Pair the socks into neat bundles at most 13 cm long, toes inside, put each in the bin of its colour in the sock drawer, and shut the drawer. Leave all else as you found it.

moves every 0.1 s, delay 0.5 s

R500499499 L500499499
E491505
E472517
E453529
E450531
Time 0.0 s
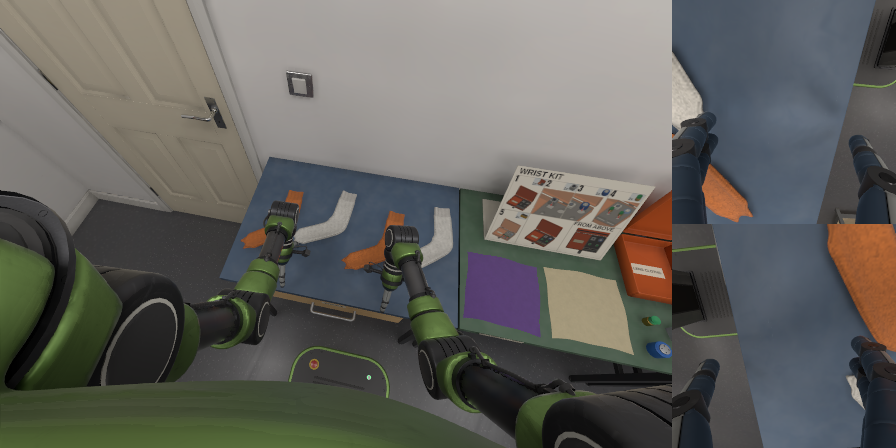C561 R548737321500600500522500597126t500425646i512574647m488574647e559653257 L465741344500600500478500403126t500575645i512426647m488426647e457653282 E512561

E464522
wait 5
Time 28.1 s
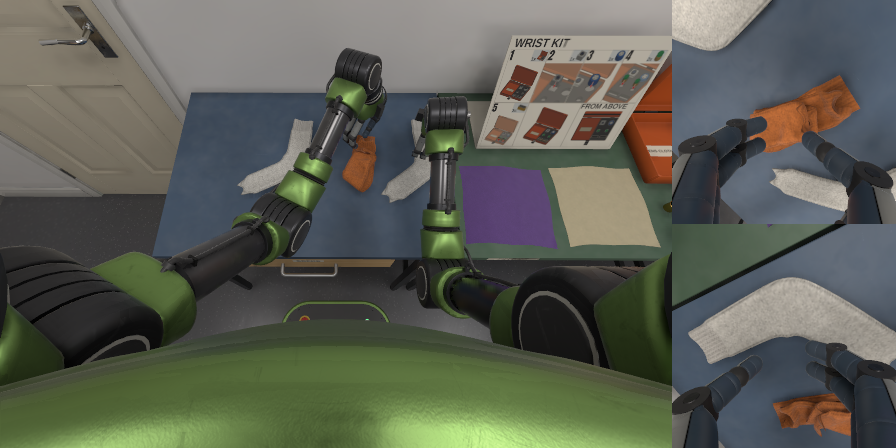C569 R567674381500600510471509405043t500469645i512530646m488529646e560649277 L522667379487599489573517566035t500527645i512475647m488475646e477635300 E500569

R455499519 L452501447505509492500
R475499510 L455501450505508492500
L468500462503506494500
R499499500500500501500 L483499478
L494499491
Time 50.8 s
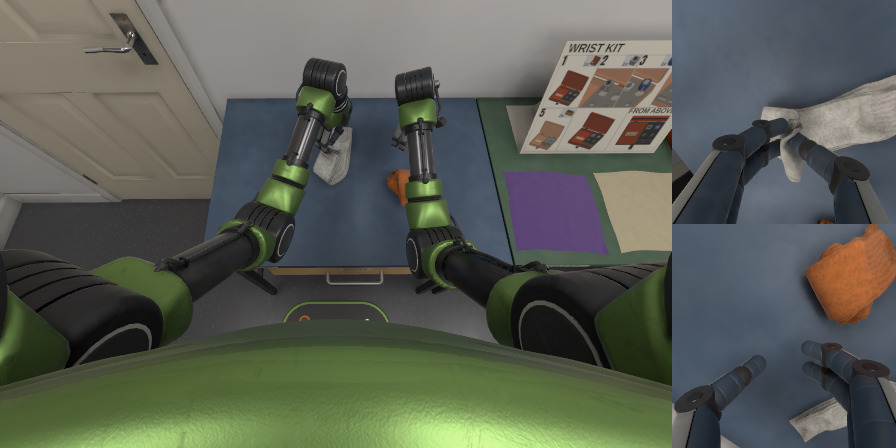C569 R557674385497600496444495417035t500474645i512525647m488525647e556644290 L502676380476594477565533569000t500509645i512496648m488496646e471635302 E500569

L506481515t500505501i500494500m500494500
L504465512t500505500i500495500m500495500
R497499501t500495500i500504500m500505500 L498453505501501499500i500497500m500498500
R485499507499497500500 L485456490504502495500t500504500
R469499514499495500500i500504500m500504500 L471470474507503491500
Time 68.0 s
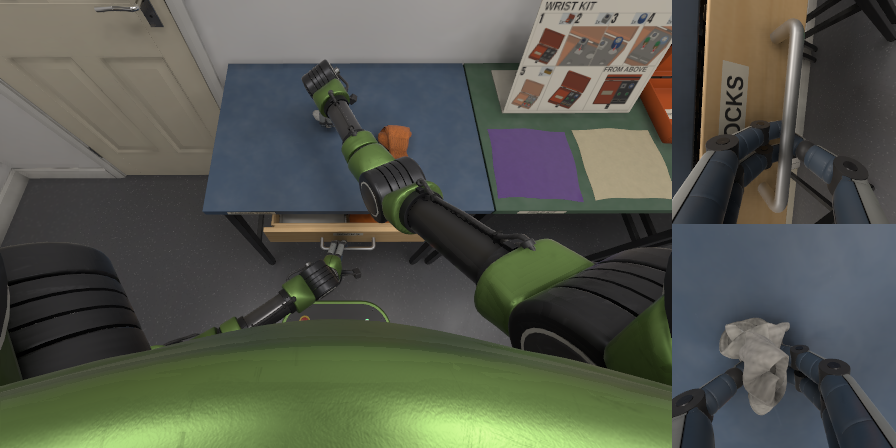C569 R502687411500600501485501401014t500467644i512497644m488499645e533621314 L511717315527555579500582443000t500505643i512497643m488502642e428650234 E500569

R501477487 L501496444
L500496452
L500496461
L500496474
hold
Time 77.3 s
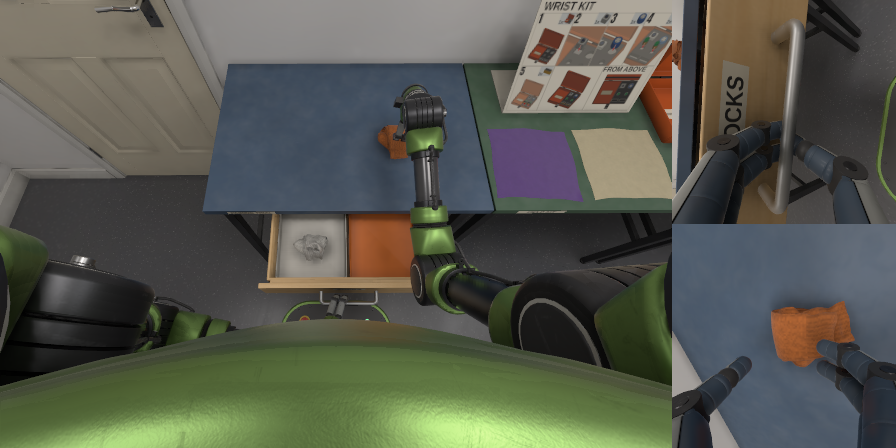C569 R555673396499595532484532406064t500459645i512540646m488540646e559649279 L510717277527555579500582443000t500505643i512498643m488502642e414646257 E500569

R500506497496500500500
Rt500505501i500495501m500495501
R501506497
Rm500495500
Rt500499501i500495500m500495500
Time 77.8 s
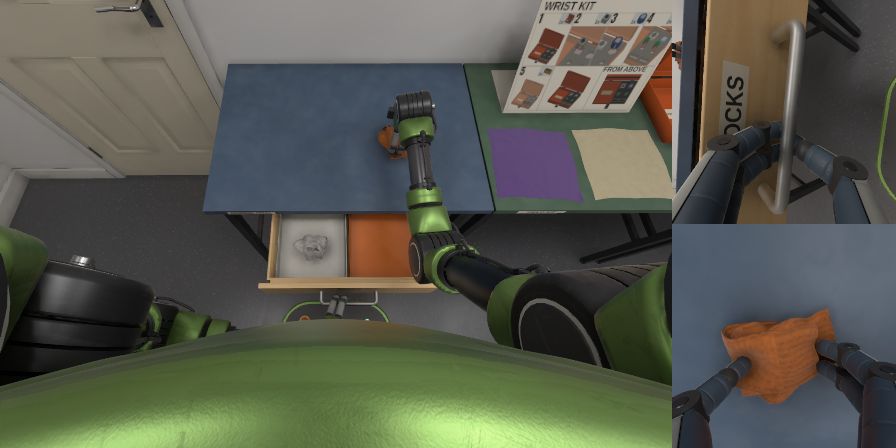C569 R554688395500600504485504401064t500459645i512540646m488540646e558644289 L510717277527555579500582443000t500505643i512498643m488502642e414646257 E500569

Ri500495500m500494500
Ri500495500m500495500
Ri500494500m500495500
Ri500494499m500494499
Ri500494499
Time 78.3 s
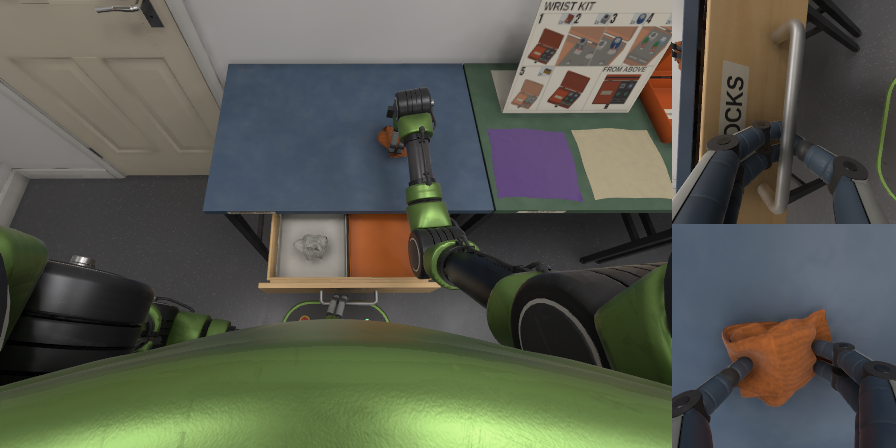C569 R554689395500600502484502401059t500460645i512536647m488536647e558644291 L510717277527555579500582443000t500505643i512498643m488502642e414646257 E500569

Ri500494500m500494500
hold
Ri500496500m500496500
Ri500495500m500495500
Ri500495500m500494500
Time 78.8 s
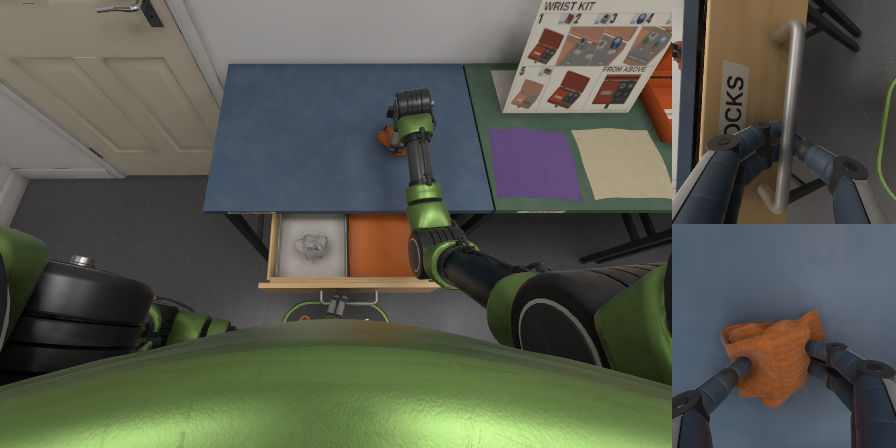C569 R554689395500600503485503401053t500459645i512529647m488530647e558644291 L510717277527555579500582443000t500505643i512498643m488502642e414646257 E500569

Ri500495500
Ri500495500m500494500
Ri500494500m500494500
Rm500494500
Ri500494499m500494499
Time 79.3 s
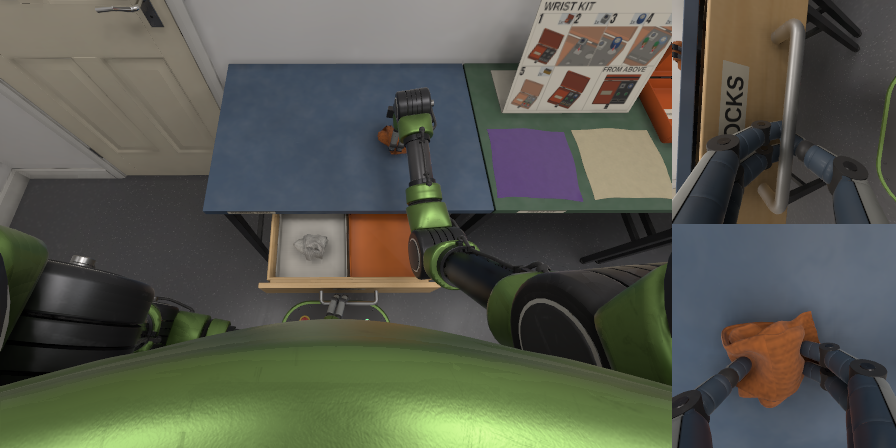C569 R554689395500600503485503401047t500459645i512523647m488524647e558644291 L510717277527555579500582443000t500505643i512498643m488502642e414646257 E500569

Ri500494499m500493499
Rm500493499
Ri500495500
Ri500495500m500494500
Rm500494500
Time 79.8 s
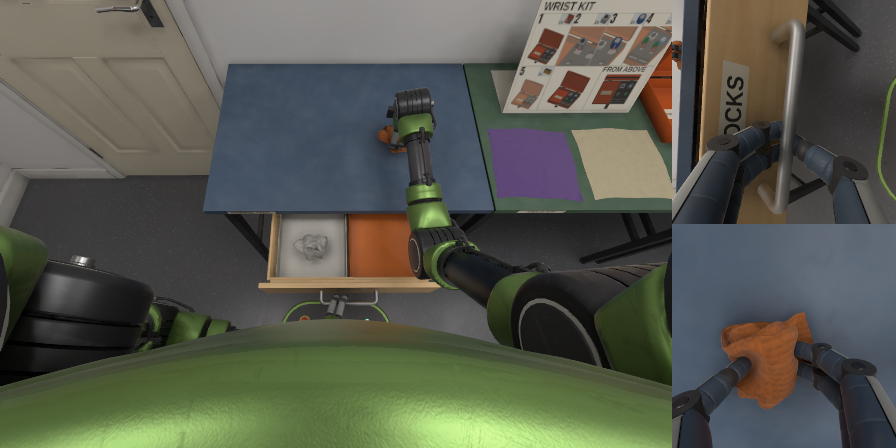C569 R554689395500600503485503401041t500459645i512516647m488517647e558644291 L510717277527555579500582443000t500505643i512498643m488502642e414646257 E500569

Ri500495500m500494500
Ri500494500m500493499
Rm500492499
Ri500493499m500492499
Rt500507499i500494497m500493497
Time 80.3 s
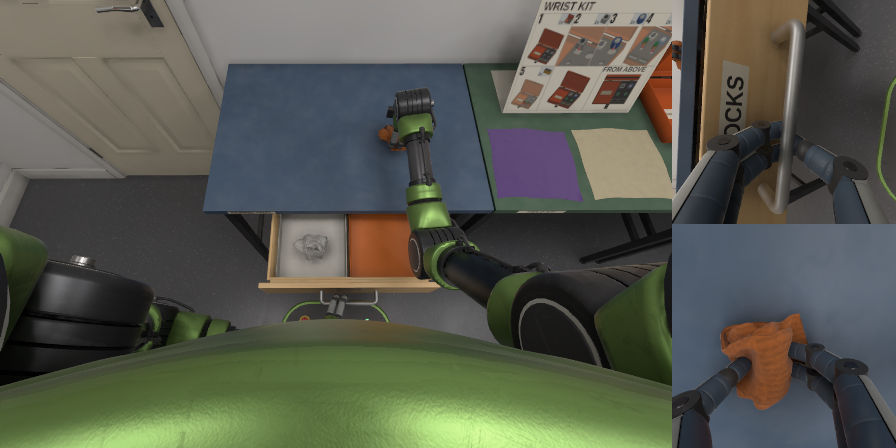C569 R554689395500600503485502401035t500458645i512510647m488511647e558644291 L510717277527555579500582443000t500505643i512498643m488502642e414646257 E500569

Rt500522496i500485492m500484491
Rt500535490i500477486m500476485
Rt500537489i500477486m500476485
Rt500534489i500480488m500478487
R500505497498500500500
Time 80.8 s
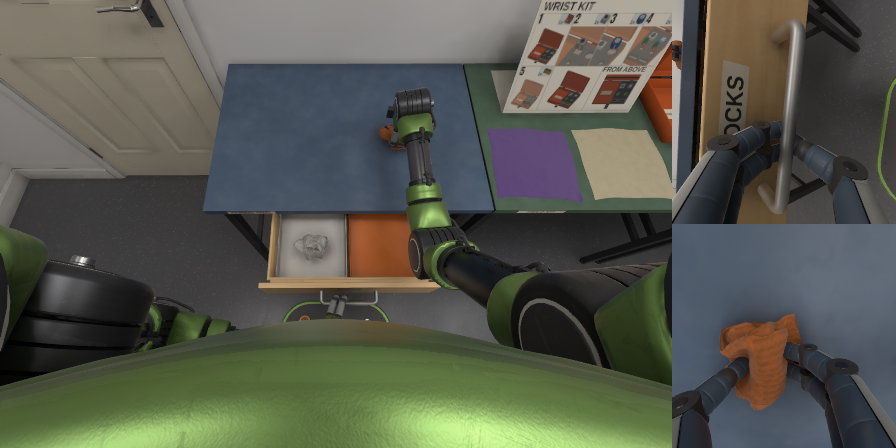C569 R554688395500600502485502401030t500458645i512505647m488505648e558644291 L510717277527555579500582443000t500505643i512498643m488502642e414646257 E500569

R500504497
R500502497
R500498496502500500500m500479487
R500491496508500501500i500481489
R501485495514500501500m500478487
R501479495518500501500
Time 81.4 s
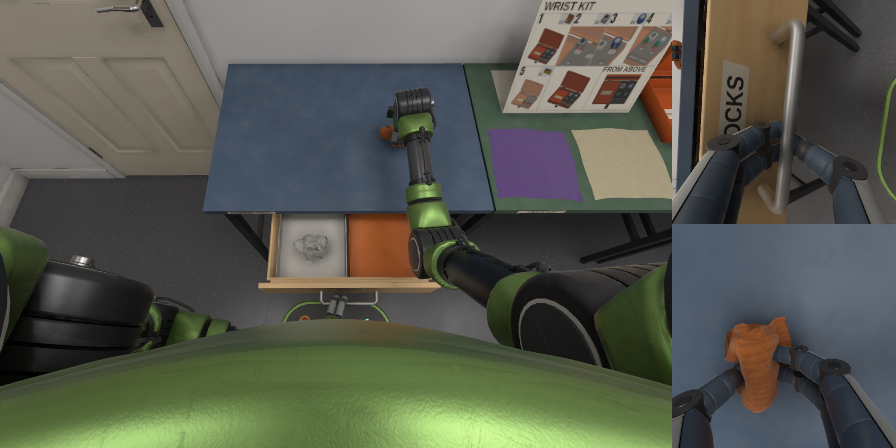C569 R554689395500600502485502401014t500466643i512495643m488497644e558644291 L510717277527555579500582443000t500505643i512498643m488502642e414646257 E500569

R501472492519500501500t500533489i500481488
R500465487519500501500
R500458482517500501500
R500453476516500501500
R501458478512500501500
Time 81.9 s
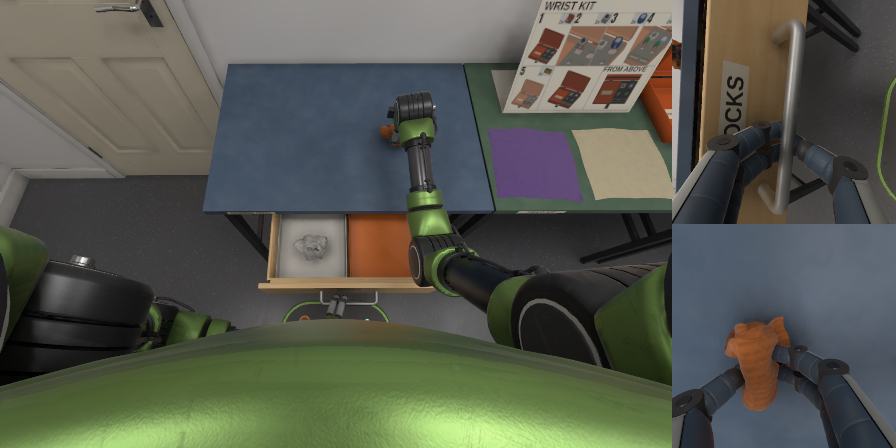C569 R554686394500599511485510402013t500466644i512495643m488497644e558645287 L510717277527555579500582443000t500505643i512498643m488502642e414646257 E500569

R501472484508500501500
Rt500534488
hold
hold
hold
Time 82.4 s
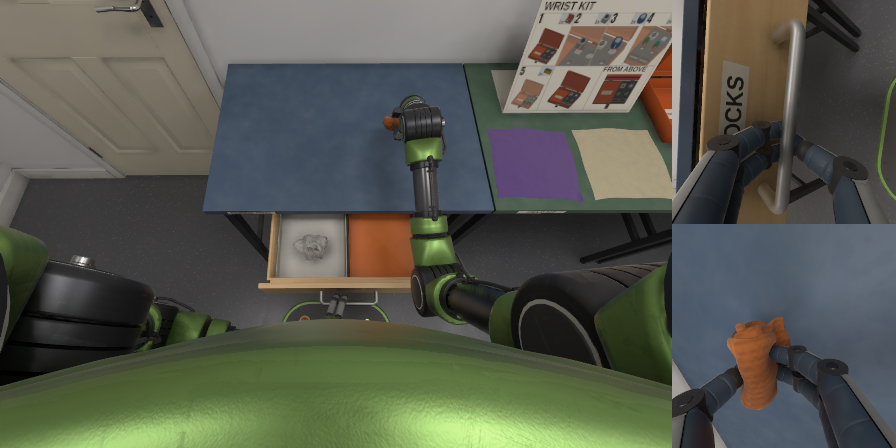C569 R554671389499594534485534407012t500466644i512494643m488496644e559650273 L510717277527555579500582443000t500505643i512498643m488502642e414646257 E500569

hold
R496500476503501502500
R492501453506501504500
R489503433508501506500
R489502426510501507500
R488503425510501507500
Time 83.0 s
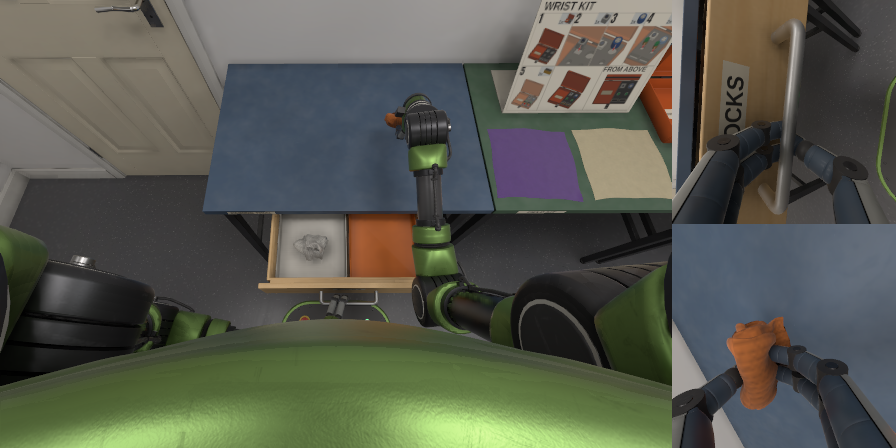C569 R554666386498592538485538409012t500466644i512494643m488496644e559652268 L510717277527555579500582443000t500505643i512498643m488502642e414646257 E500569

R488503425509501507500
R487503425509500507500
R487502425509500507500
R487503425509501507500
R488505426509501507500
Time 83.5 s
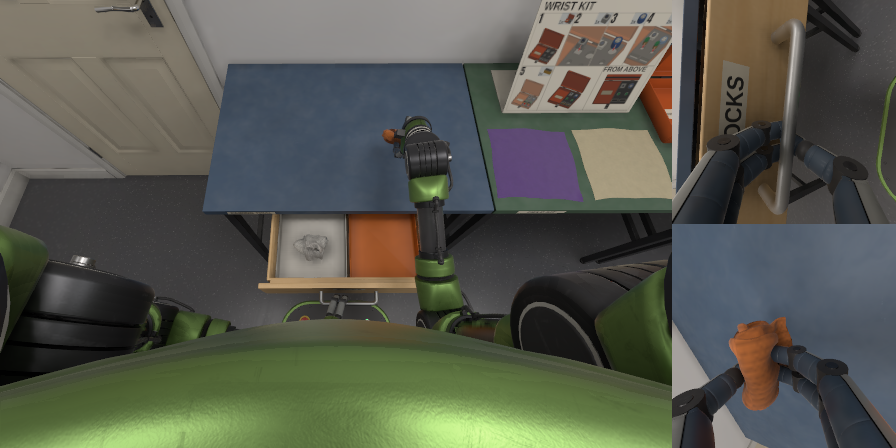C569 R551667370494589545482543412012t500466644i512494642m488496644e561654248 L510717277527555579500582443000t500505643i512498643m488502642e414646257 E500569

R488511429509501508500
R489518435507500507500
R491520452499500503500
R495520471490500499500
R497522486482500495500
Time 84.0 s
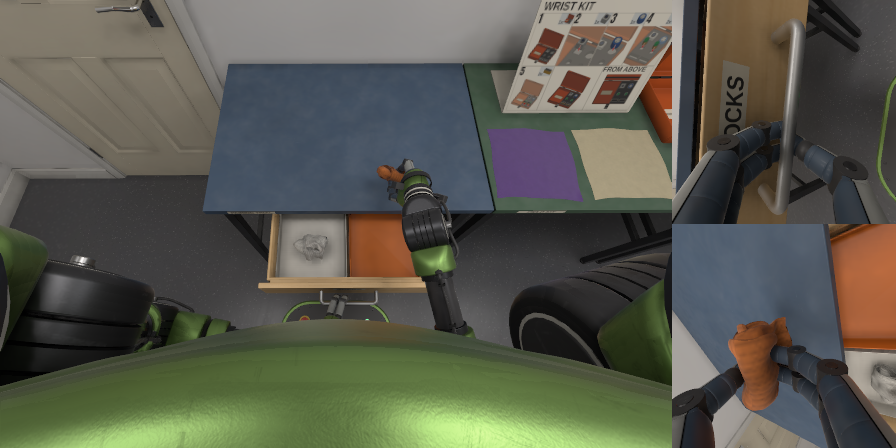C569 R545668341487582556476552418012t500466644i512493642m488496644e570646213 L510717277527555579500582443000t500505643i512498643m488502642e414646257 E500569

R497525492477500493500
R497528496476500492500
R497530499475500492500
R498533501475500492500
R499534503475499492500
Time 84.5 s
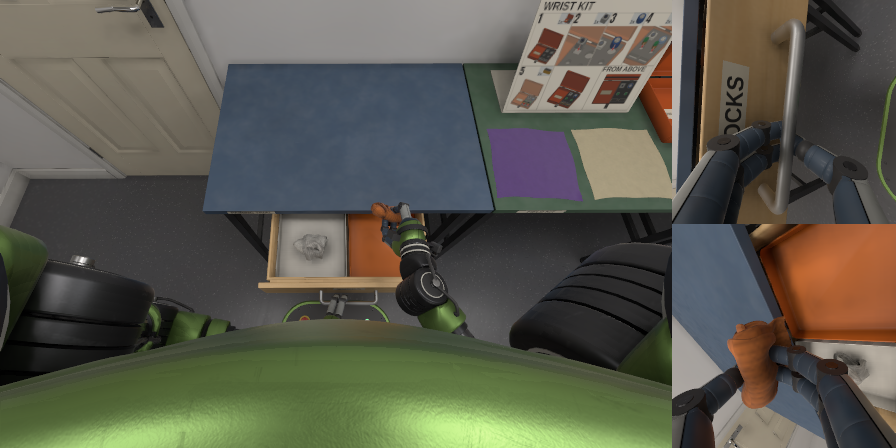C568 R540674318482579559472553420011t500466644i512493642m488496644e594633201 L510717278527555579500582443000t500505643i512498643m488502642e414646257 E500569

R499534503475499492500
R499535503476500493500
R499541502482500495500
R500547501489500497500
R501547500495500498500m500477485
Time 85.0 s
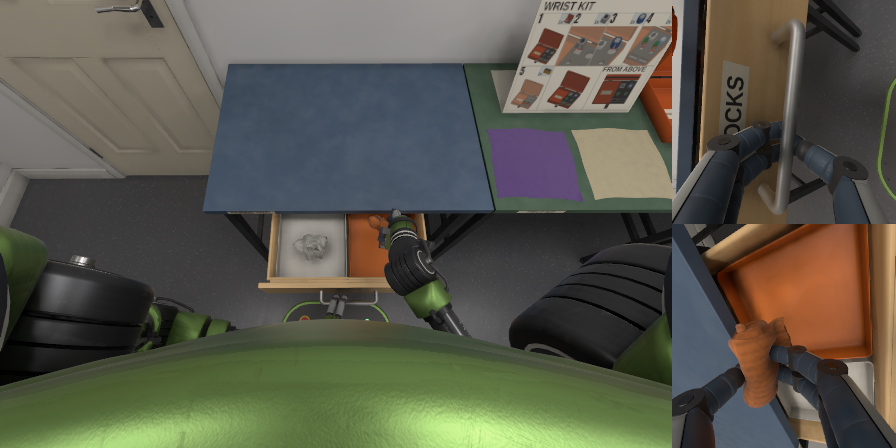C569 R540686316491595530476528407012t500467644i512494643m488497645e585641209 L510717277527555579500582443000t500505643i512498643m488502642e414646257 E500569

R501543499i500480487
R500537499
R500531499
R500521500
R500512499i500480487m500477485
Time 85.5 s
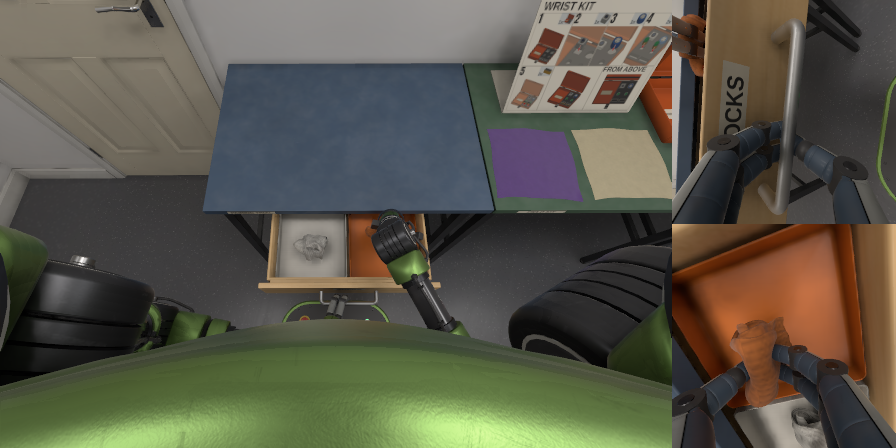C569 R540702316499600502478502402012t500468644i512495644m488498646e575648221 L510717277527555579500582443000t500505643i512498643m488502642e414646257 E500569

Rt500526492i500491492m500488491
Rt500515499i500512500m500509499
R502505499t500507502i500526502m500523501
Rt500504503i500526502m500524501
Rt500502502i500522501m500520500
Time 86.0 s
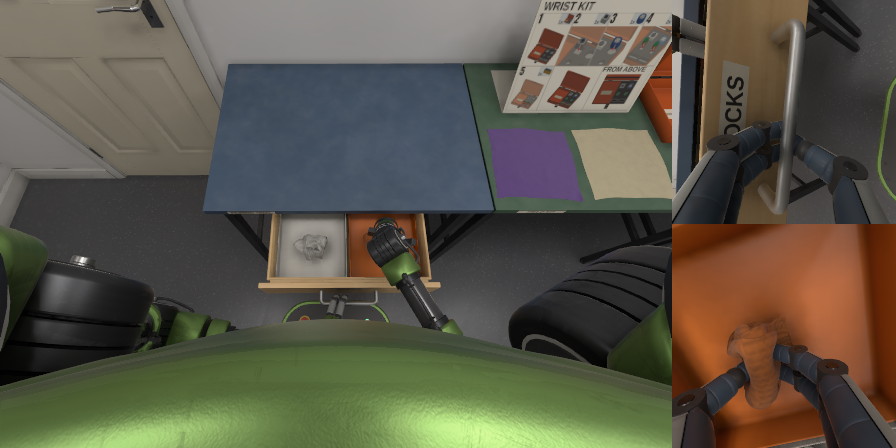C569 R539717317500600501478501402012t500468644i512496644m488498646e574649223 L510717277527555579500582443000t500505643i512498643m488502642e414646257 E500569

Ri500515500m500514499
Rt500502501i500503500m500509499
Rt500496501i500503500m500505500
Rt500492501i500503500
R501503497t500491501i500503500
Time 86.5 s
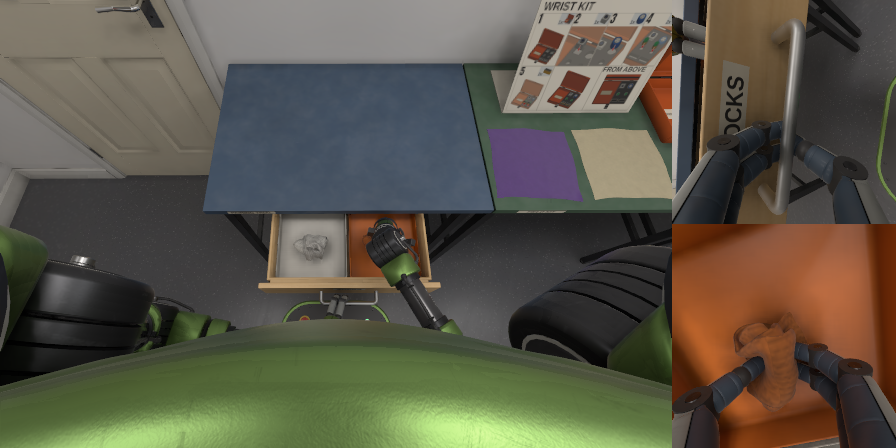C569 R539717317500600502478502402027t500474645i512517646m488518647e574649223 L510717277527555579500582443000t500505643i512499643m488502642e414646257 E500569

R501501497t500491500
R501497498
R502491498t500495500
R501484499
R501471499i500499500
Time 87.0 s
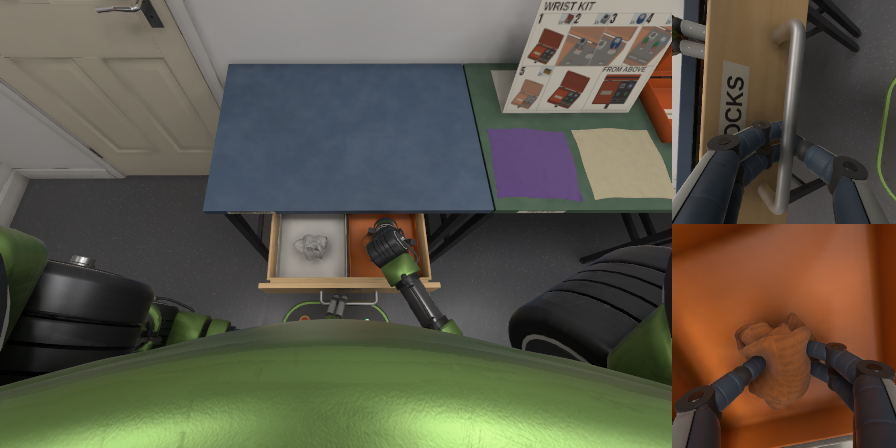C569 R539717317500600502478502402042t500472646i512530647m488532646e574649223 L510717277527555579500582443000t500505643i512499643m488502642e414646257 E500569

R500458499t500502500i500498500m500498500
R501448499t500501500i500501500m500501500
R500442499t500498500i500506500m500505500
R500439499t500495500i500509500m500508500
R500436499i500508500
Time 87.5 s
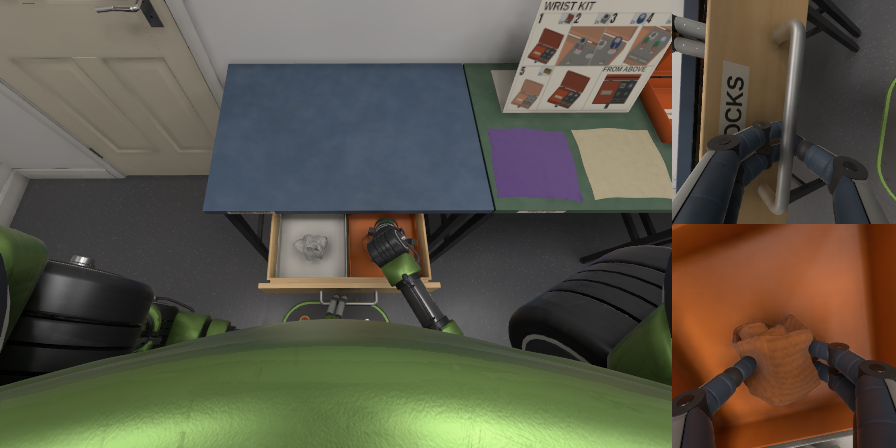C569 R540715316500600501478501402052t500463646i512531647m488532646e574649222 L510717277527555579500582443000t500505643i512499643m488502642e414646257 E500569

R501435499
R501438499
R501455498
R500474498m500501500
hold
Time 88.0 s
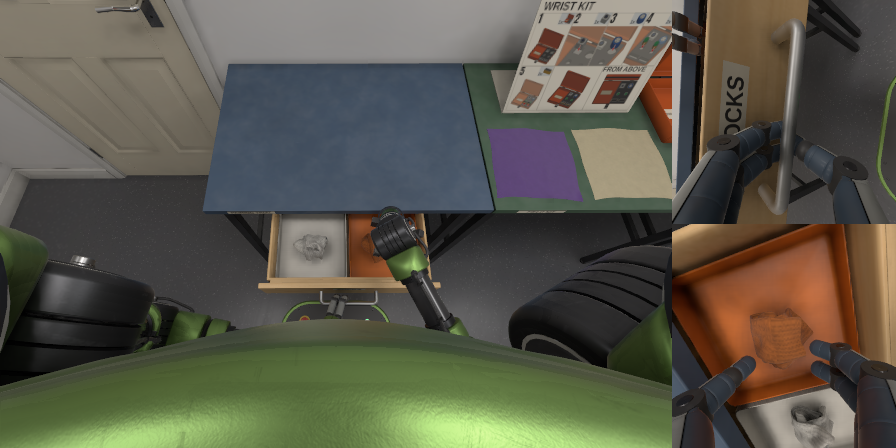C569 R540696316500600501478501403056t500462646i512535647m488535646e574649222 L510717277527555579500582443000t500505643i512499643m488502642e414646257 E500569

R500497499
hold
hold
hold
R479504500t500504500i500496500m500496500
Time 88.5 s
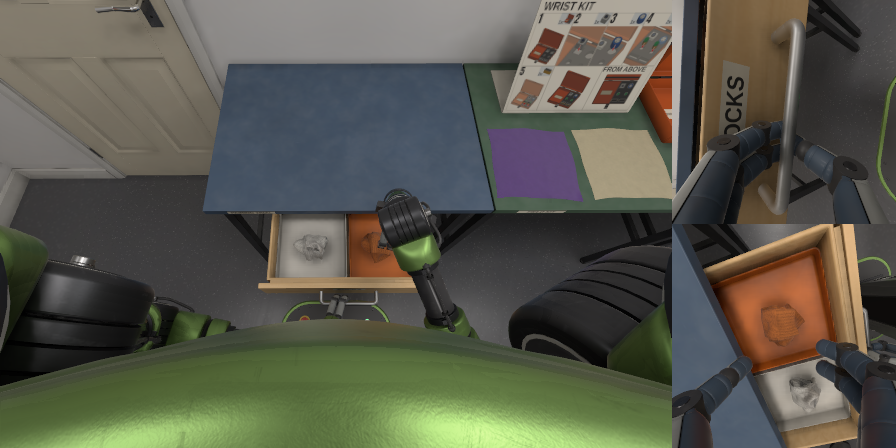C569 R540674316500600501478501403063t500459646i512540647m488539646e572650227 L510717277527555579500582443000t500505643i512499643m488502642e414646257 E500569

R458508501t500512500i500488500m500488500
R440512501t500512500i500488500
R434513501t500512500i500488500m500488500
R432513501t500512500i500488500m500488500
R432513501t500502500i500499500m500499500
R432514500t500510497i500492498m500493498
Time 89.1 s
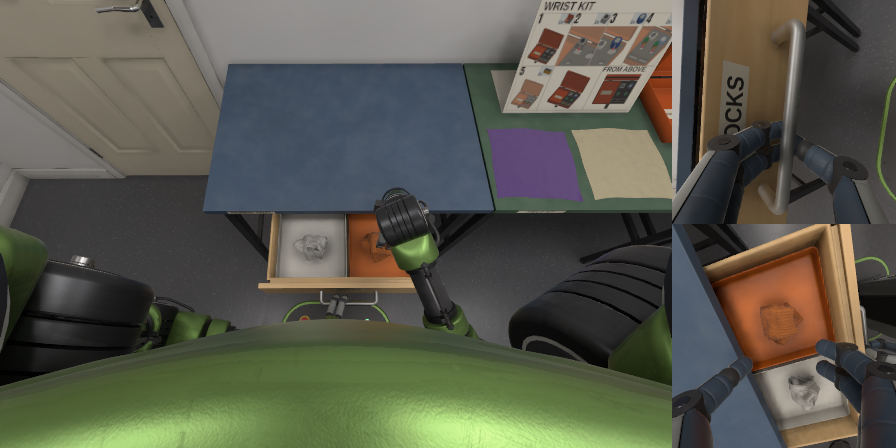C569 R537674316500600500478500403061t500461646i512538647m488538646e572651228 L510717277527555579500582443000t500505643i512499643m488502642e414646257 E500569

R434517500t500504500i500496500m500497500
R445527500m500496500
R458537500i500497501m500497501
R475547500t500506498i500495499m500496499
R488551499t500517493i500487495m500487496
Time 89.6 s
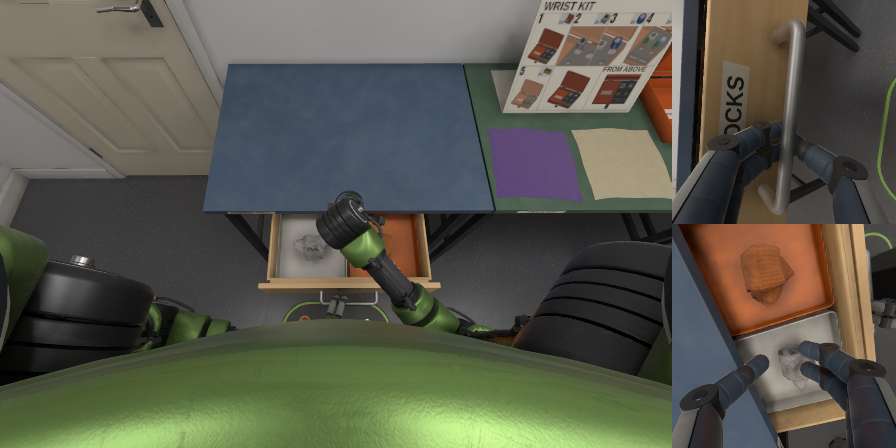C569 R511680318501600501478501403031t500476646i512524647m488524647e567653243 L510717277527555579500582443000t500505643i512499643m488502642e414646257 E500569

R496548499t500499500i500499500m500499500
R500543498500500501500t500495502i500503501
R501536499
R501531499
R501529499
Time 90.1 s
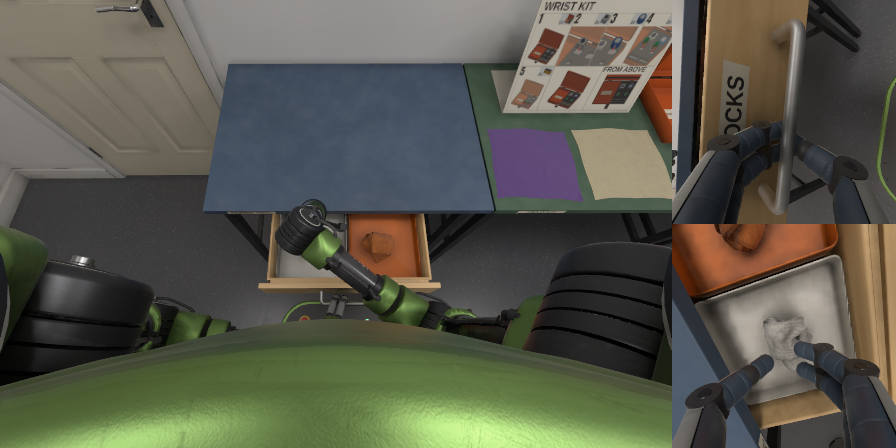C569 R492693318501600500478500403018t500483645i512517646m488518646e557654252 L510717277527555579500582443000t500505643i512499643m488502642e414646257 E500569

R501526498t500496500i500504500m500503500
R501520497
R500512495t500496500i500504500m500505500
R500506493t500495500i500505500m500507501
R500503493t500494500i500506500m500509501
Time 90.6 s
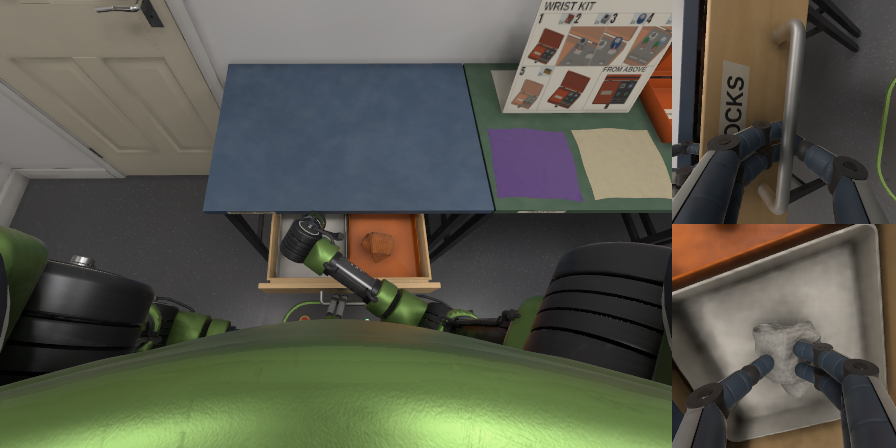C569 R491709318500600500478500403019t500482645i512518646m488518646e557654251 L510717277527555579500582443000t500505643i512499643m488502642e414646257 E500569

R501502492t500494500m500510502
R501500492t500495501i500504501m500511503
R501495492t500496501m500511503
R500487492i500500501m500510503
R500474494t500502500i500498500m500501501
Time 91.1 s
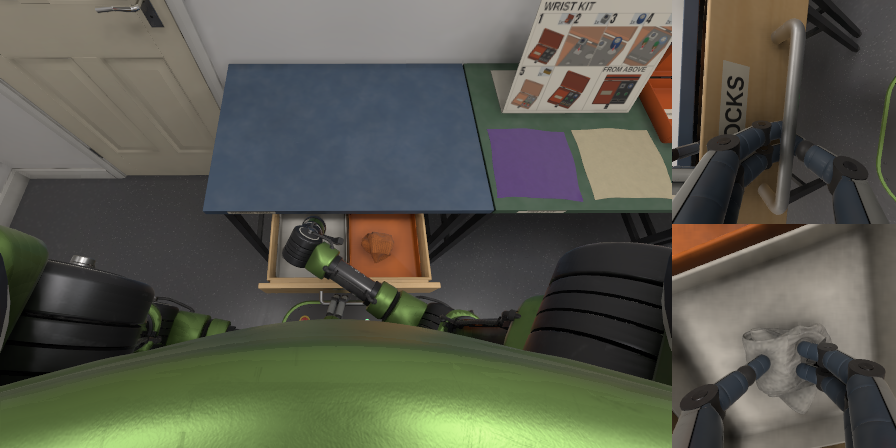C569 R491715317500600500478500403027t500477645i512522646m488519645e558654251 L510717277527555579500582443000t500505643i512499643m488502642e414646257 E500569

R500460496t500504499i500497499m500496499
R501449499t500500499i500501499m500498499
R501442500t500491500i500509500m500507500
R501438501t500485500i500515500m500514500
R501436502m500513500
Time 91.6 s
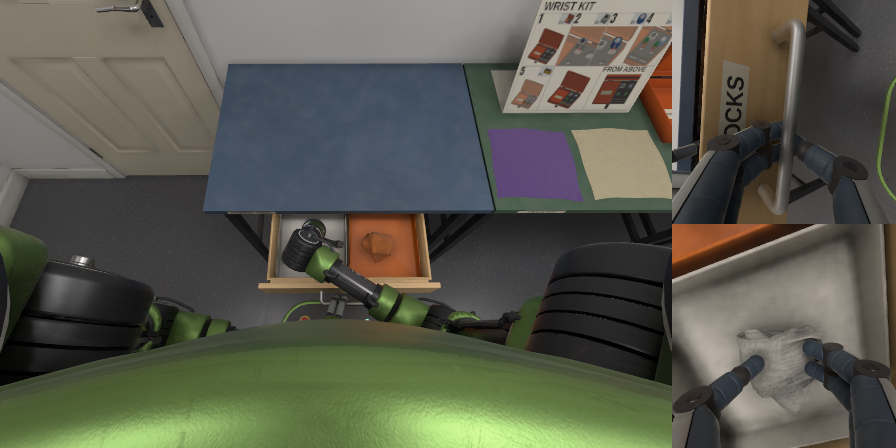C569 R491713315500600500478500403039t500471646i512526647m488529647e559654250 L510717277527555579500582443000t500505643i512499643m488502642e414646257 E500569

R501436502
R501439502t500497500i500504500
R501455501
hold
hold
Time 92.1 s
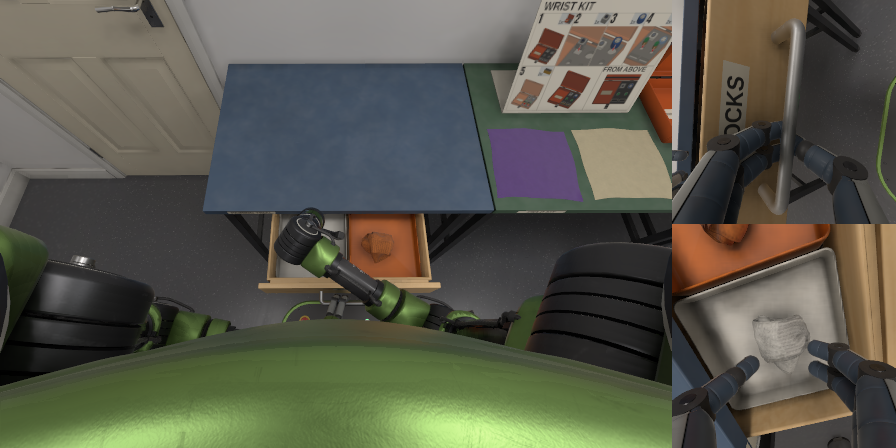C569 R491692315500600500478500403053t500464645i512534647m488534647e558654251 L510717277527555579500582443000t500505643i512499643m488502642e414646257 E500569

R501497499
hold
hold
hold
R524500500 L500496510
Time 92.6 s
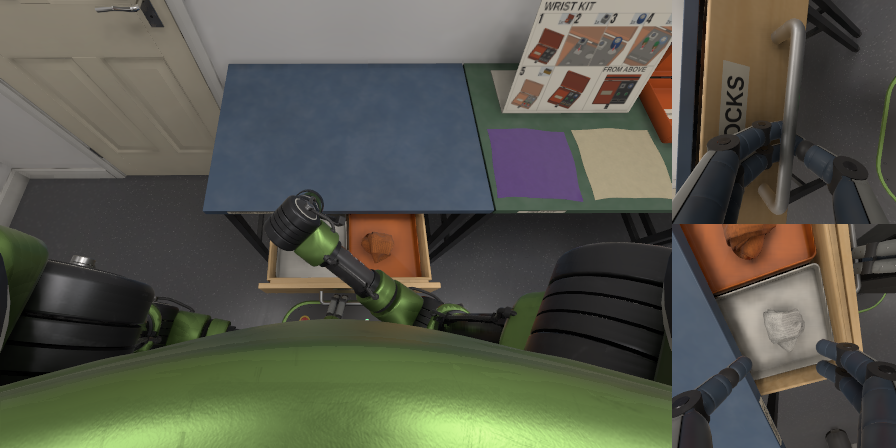C569 R491674316500600500478500403063t500459645i512540646m488540647e553653254 L510717277527555579500582443000t500505643i512499643m488502642e414646257 E500569

R548500500 L500496523
R569500500 L500496540
R576499500 L499496551
R577499500 L499496558
R577499500 L499496562
R577500501 L499496563
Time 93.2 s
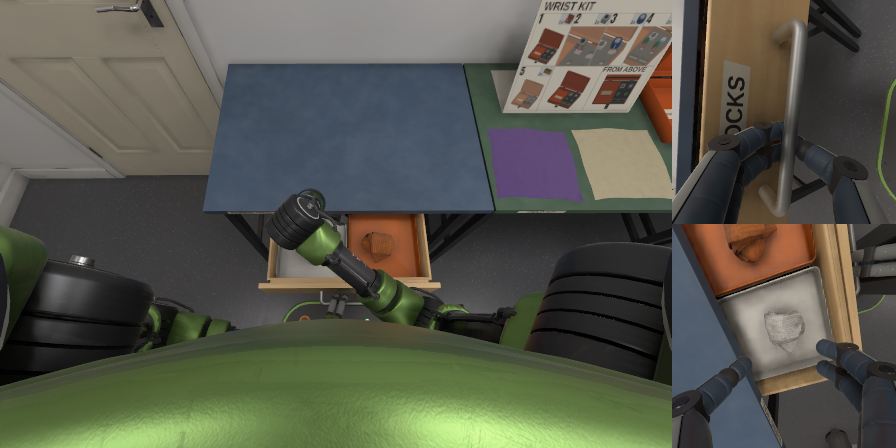C569 R494674316500600500478500402063t500459645i512540647m488540647e553653254 L511717278528555579500582443000t500505643i512500642m488502642e414646257 E500569

R573500500 L499496563
R553499500 L499496563
R529499499 L499495561
L499495554
L499496544
